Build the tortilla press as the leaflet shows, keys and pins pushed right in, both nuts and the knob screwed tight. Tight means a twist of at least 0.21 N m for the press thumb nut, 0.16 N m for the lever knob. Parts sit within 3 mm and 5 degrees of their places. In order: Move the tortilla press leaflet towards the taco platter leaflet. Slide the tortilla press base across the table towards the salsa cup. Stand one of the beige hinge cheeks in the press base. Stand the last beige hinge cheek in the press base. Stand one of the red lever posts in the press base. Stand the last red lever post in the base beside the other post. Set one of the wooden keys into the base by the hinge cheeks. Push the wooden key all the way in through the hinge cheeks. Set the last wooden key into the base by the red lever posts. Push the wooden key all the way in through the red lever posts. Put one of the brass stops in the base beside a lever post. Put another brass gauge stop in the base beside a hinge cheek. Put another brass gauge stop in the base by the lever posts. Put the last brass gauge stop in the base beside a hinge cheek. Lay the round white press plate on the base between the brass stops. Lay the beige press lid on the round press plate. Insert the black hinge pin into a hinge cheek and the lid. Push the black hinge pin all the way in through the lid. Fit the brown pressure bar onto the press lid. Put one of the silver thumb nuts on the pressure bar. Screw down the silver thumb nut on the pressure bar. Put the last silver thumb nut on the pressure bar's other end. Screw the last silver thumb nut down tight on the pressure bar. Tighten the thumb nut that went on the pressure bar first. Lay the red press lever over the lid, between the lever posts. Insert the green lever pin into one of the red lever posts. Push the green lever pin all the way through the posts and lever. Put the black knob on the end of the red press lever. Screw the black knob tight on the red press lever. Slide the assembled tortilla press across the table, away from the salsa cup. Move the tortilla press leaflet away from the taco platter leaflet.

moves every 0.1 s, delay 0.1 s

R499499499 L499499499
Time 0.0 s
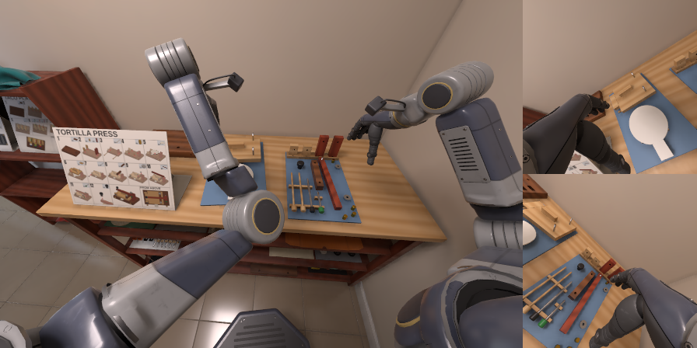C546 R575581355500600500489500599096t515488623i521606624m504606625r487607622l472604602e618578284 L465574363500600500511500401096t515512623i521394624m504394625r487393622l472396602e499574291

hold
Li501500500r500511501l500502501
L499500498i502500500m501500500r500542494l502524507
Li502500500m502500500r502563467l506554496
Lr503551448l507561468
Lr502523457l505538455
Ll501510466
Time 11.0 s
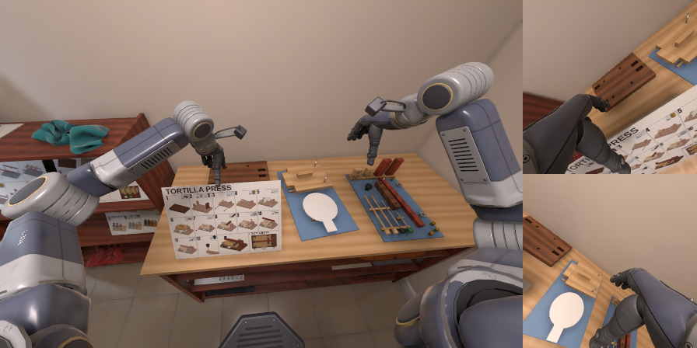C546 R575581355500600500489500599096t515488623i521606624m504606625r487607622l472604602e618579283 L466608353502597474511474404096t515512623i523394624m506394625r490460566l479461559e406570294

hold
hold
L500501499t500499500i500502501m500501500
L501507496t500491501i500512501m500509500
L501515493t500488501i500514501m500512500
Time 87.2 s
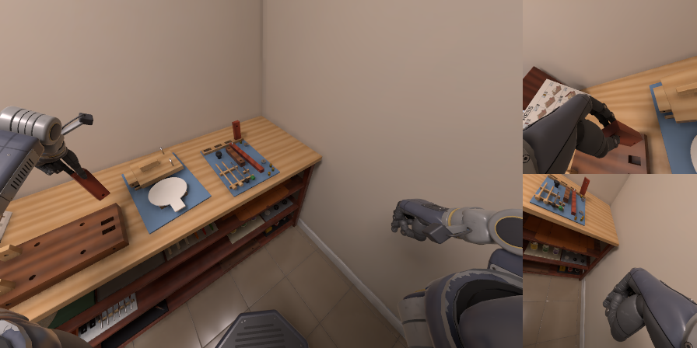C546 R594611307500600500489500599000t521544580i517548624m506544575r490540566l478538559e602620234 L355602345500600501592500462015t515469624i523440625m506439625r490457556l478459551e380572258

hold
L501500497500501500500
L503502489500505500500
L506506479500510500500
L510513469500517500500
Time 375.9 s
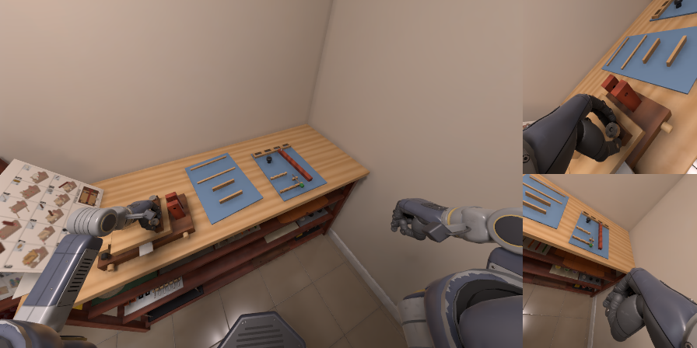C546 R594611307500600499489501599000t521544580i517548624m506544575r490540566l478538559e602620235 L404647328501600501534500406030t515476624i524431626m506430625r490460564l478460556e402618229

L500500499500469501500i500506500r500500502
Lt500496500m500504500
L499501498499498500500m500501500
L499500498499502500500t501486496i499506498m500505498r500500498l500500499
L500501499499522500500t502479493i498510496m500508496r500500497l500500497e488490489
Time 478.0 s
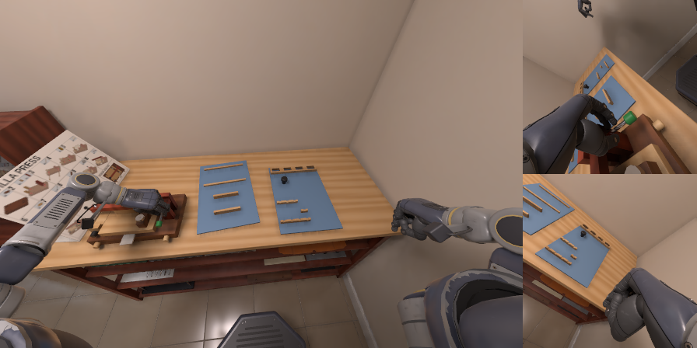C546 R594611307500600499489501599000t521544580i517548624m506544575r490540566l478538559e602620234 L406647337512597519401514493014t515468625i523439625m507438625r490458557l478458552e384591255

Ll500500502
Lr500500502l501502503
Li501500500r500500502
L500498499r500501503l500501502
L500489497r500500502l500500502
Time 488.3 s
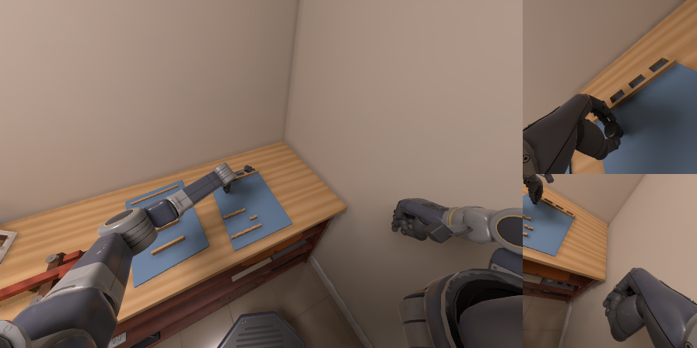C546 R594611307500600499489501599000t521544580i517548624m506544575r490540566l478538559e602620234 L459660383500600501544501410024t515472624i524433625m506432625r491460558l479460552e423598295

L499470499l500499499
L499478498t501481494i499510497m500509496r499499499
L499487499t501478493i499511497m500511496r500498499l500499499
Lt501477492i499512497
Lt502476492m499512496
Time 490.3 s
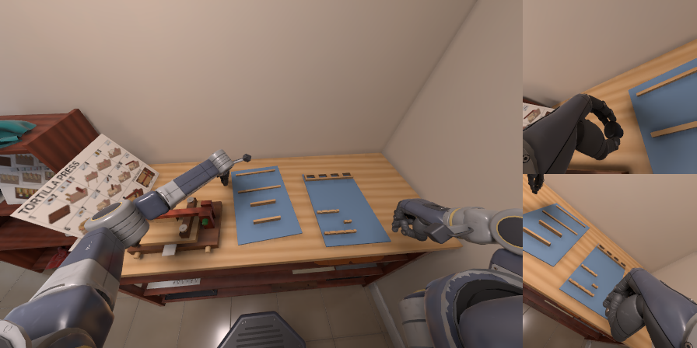C546 R594611307500600499489501599000t521544580i517548624m506544575r490540566l478538559e600620235 L460649383500600501544501410024t514472624i524433625m506432625r490457556l478458551e418594294

B494538538
B496527528
B497516516
hold
hold
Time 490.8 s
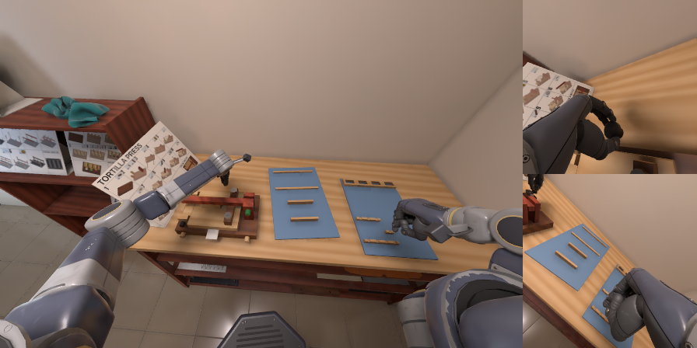C546 R595611307501600499489501599000t521544580i517548624m506544575r490540566l478538559e604620234 L460649383500600501544501410024t514472624i524433625m506432625r490457556l478458551e423594297

hold
hold
hold
hold
hold
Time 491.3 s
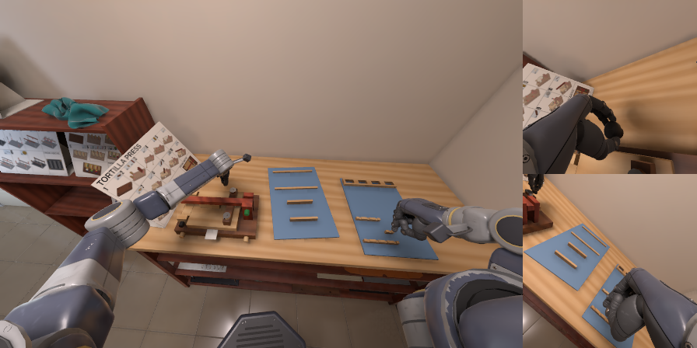C546 R594611307500600499489501599000t521544580i517548624m506544575r490540566l478538559e602620234 L459649383500600501544501410024t514472624i524433625m506432625r490457556l478458551e421594296

hold
hold
L495490495
L488479489500499500500
L481468484500498500500
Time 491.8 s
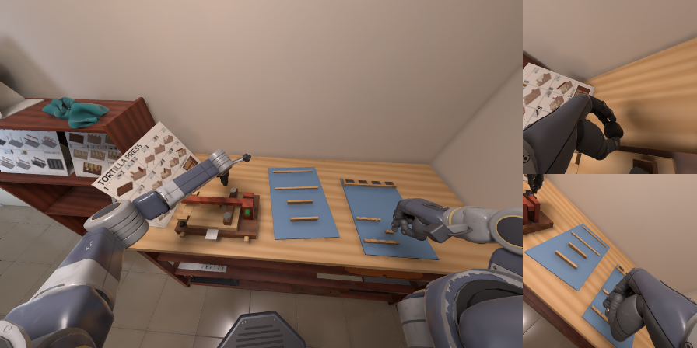C546 R594611307500600499489501599000t521544580i517548624m506544575r490540566l478538559e601620234 L458646381500600501544501410024t514472624i524433625m506432625r490457556l478458551e418593295

L476461480500497500500e475489491
L471461475500497500500e471488487
L467467471499497500500
L461481467
L458494465499498500500
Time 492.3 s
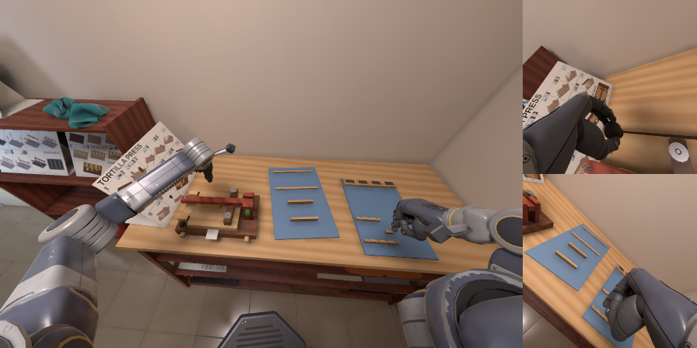C546 R594611307500600499489501599000t521544580i517548624m506544575r490540566l478538559e602620234 L443628369500600501549501413024t514472624i524433625m506432625r490457556l478458551e402590285

L459504465499497500500e471509463
L463508468499497500500e476508464
L472507475e484507471
L482505483500499500500e491505480
L491502492
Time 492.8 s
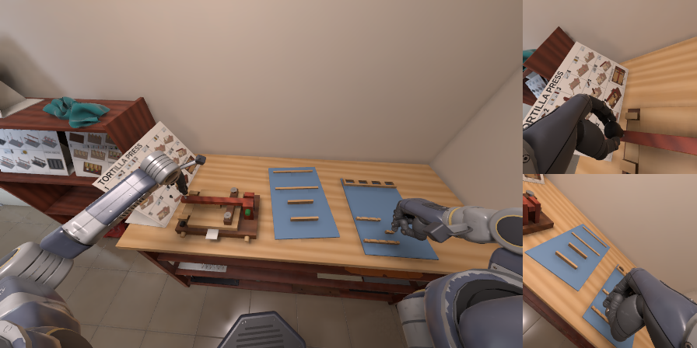C546 R594611307500600499489501599000t521544580i517548624m506544575r490540566l478538559e602620235 L425630353500600500552500415024t514472624i524433625m506432625r490457556l478458551e391595267

hold
L500500499499500500500
hold
L500499500
L503501504
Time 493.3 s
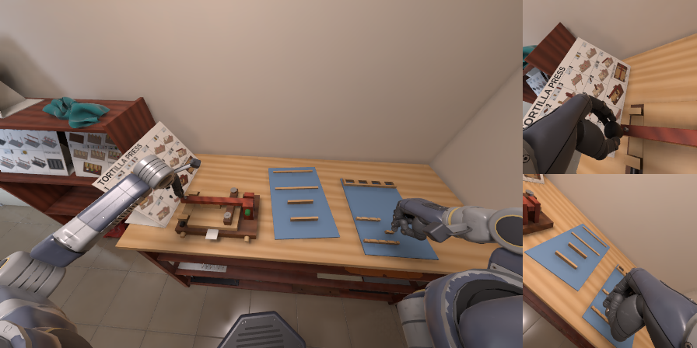C546 R594611307500600499489501599000t521544580i517548624m506544575r490540566l478538559e602620234 L424631351500600500552500415024t514472624i524433625m506432625r490457556l478458551e391595266

L505503507500499500500
L504503505
hold
hold
hold
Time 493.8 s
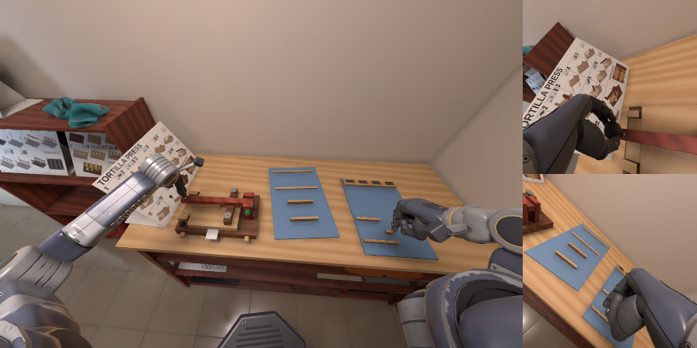C546 R594611307500600499489501599000t521544580i517548624m506544575r490540566l478538559e602620234 L425632354500600500553500415024t514472624i524433625m506432625r490457556l478458551e392595269

hold
L500503499
L500506499
L500507499
L500505499
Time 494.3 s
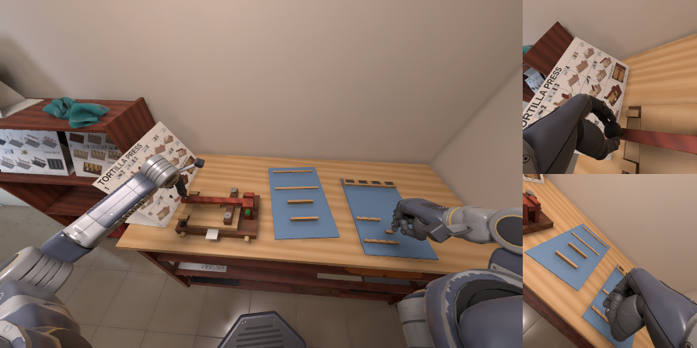C546 R594611307500600499489501599000t521544580i517548624m506544575r490540566l478538559e602620234 L425633354500600500553500415024t514472624i524433625m506432625r490457556l478458551e393596268

L500503499
hold
hold
hold
L499502499
L499504499
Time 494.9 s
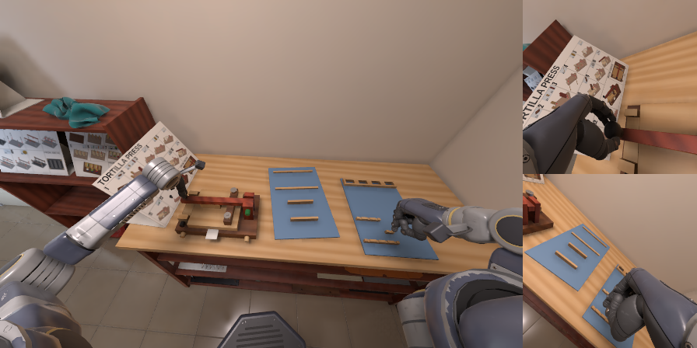C546 R594611307500600499489501599000t521544580i517548624m506544575r490540566l478538559e602620234 L425635354500600500553500415024t514472624i524433625m506432625r490457556l478458551e393597268

hold
hold
hold
L499499499500523500500t501480494i498510497m500510496e488494485
L499499499499545500500t501482495m500509497
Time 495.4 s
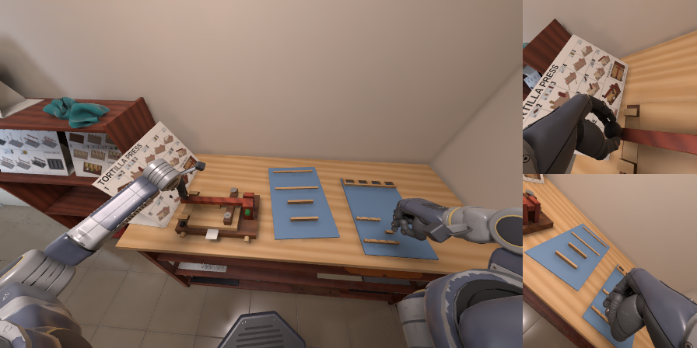C546 R594611307500600499489501599000t521544580i517548624m506544575r490540566l478538559e602620234 L425636354500600499549500413024t515472624i524433625m506432625r490457556l478458551e391596265

L498499498500549500500i499509498e481484476
L498499498500546499500e484480485
L499499499500543499500t500482495m500508497
L499499500501541499500t500483495
L500499500501541499500t499484496i498508498m501507498
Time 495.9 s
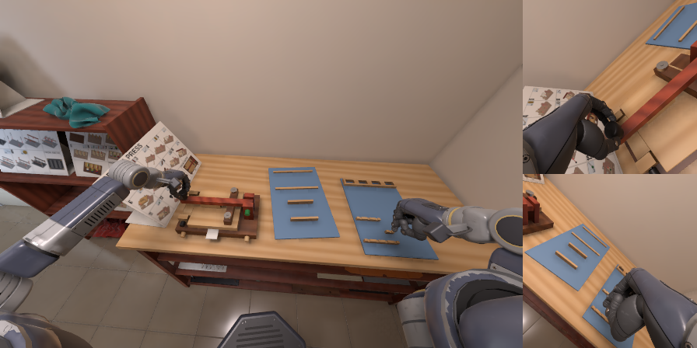C546 R594611307500600499489501599000t521544580i517548624m506544575r490540566l478538559e602620235 L425636354499600499466498406024t515472624i524433625m506433625r490457556l478458551e385589259

L500499499500543499500t499485496
L500499499500546499500i499507498
L500499500500549500500t500486496m500507498e516490537
L501499500500553500500
L501499500500545500500t500492498i499504499m500504499
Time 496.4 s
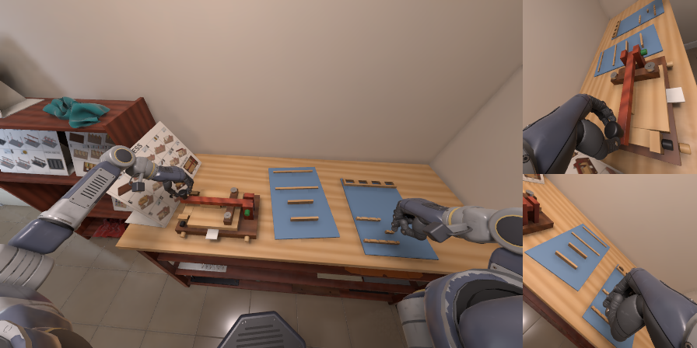C546 R594611307500600499489501599000t521544580i517548624m506544575r490540566l478538559e602620234 L424636354499600499407499465025t514473624i524433625m507432625r490457556l478458551e393586276

L501499499501524499500t500499500i499500500m500501500
L500499498500508500500t500501500i500498500m500498500
L500499497500500501500t500502500i500497500m500497500
L500499498500488501500t500503500i500496500m500496500e492501490
L499500499500467501500t500505500i500496500m500496500r500501502l500501501
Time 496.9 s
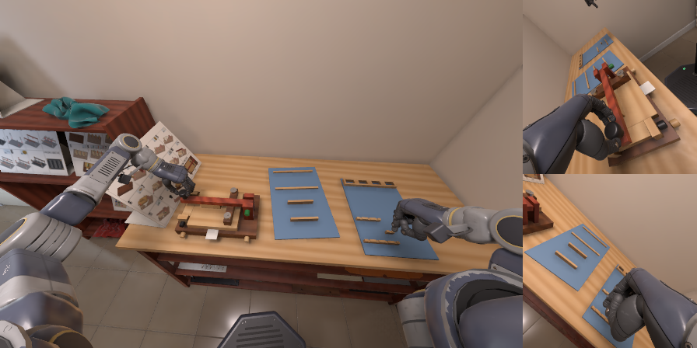C546 R594611307500600499489501599000t521544580i517548624m506544575r490540566l478538559e602620234 L425636354500600500400500493030t515476625i524431625m507430625r490457556l478458551e394585279

L499500499500452500500t500504500m500498500r500501504l500502504e477513458
L500499498501450500500l501503504
L500499498501452500500r500501506l501501505
L501500499501454500500
L502499500501455500500t501500500r500501505l500500503e501517484
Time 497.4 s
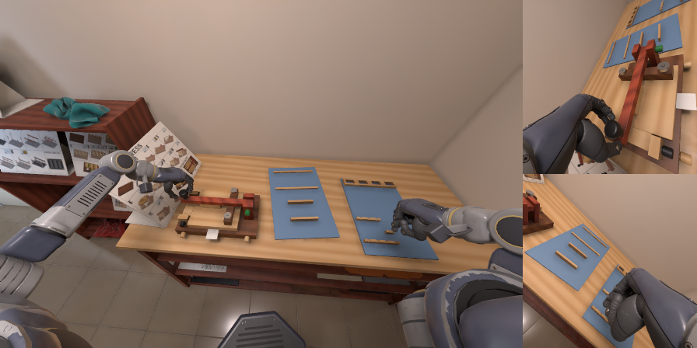C546 R594611307500600499489501599000t521544580i517548624m506544575r490540566l478538559e602620235 L424636354499600499439499420037t514480625i524427625m507427625r490459562l479461556e386589260

L503499500501455500500r500500502e515536492
L501499500500454500500r500500502l500500502e526544501
L500500499500451500500
L499500499500447500500
L500499499500454501500t500494500i500504500m499505500
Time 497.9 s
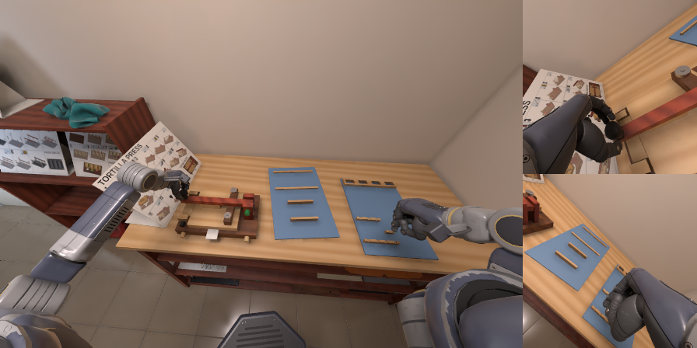C546 R594611307500600499489501599000t521544580i517548624m506544575r490540566l478538559e602620234 L425636354500600500523500403037t515480625i524427625m507427625r490460566l478461559e396606262

L500500499500476501500
Lt500494500i500504500m500505500
L499501498499499500500t500496500i500504500m500503500
L499500498499499500500t500489497i500504499m500505498r500500499
Lt502476491i499510497m499511495r500500497l501500498
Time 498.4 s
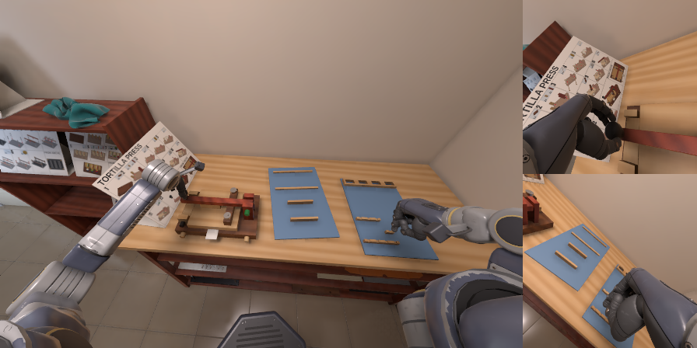C546 R594611307500600499489501599000t521544580i517548624m506544575r490540566l478538559e602620234 L425636354500600500552500415027t516474625i524432625m506432626r490460566l478460559e399607267

Lt503469488i498513496m499515494
Lt502474491i498511497m500513495r500500497l501500497
Lt502474491i498512497m500515495r500500497
L499500498500508500500t502476492i499511497m500513495r500500497l500500498
L500500499500529500500t501479493i499510497m500512495r500500497l500500498e486496483
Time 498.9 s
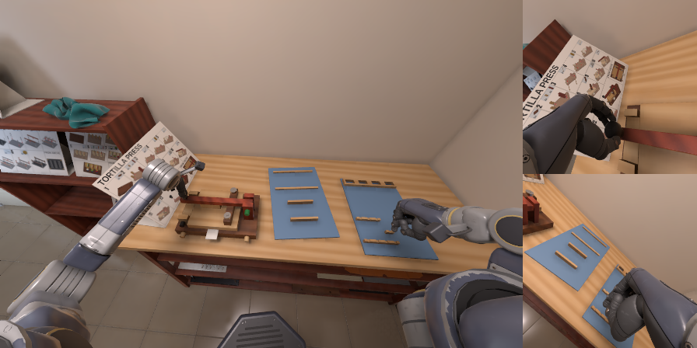C546 R594611307500600499489501599000t521544580i517548624m506544575r490540566l478538559e602620234 L425636354500600500551500414023t516471624i523433625m506433625r490460562l479460556e399607266

L500500499499546500500t500482494i499508498m500509496r500500497l500500498
L499500498500550499500t500485495i499507498m500508497l500499498
L499500498500549499500t500486496i499506498r500499498l500499498
L500500499500547499500l500499498
L500500500500547499500t500482495i499508498m500510497r499499498l500499498
